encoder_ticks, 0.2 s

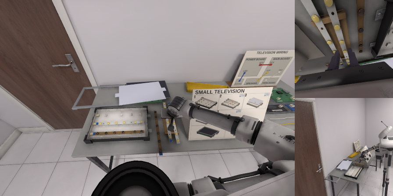R joints 103 106 -105 134 74 -53 -130, 586 -240 64, 36 -9 -93, 23 97 0, 26. Torso joints 633. Base. Camera 248 -20 626, 68 -18 -71, -25 -97 0
3223,3251,855,3568,2887,1443,570,26,633,0,0,2048

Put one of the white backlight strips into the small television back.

3203,3228,827,3551,2852,1445,583,26,633,0,0,2048
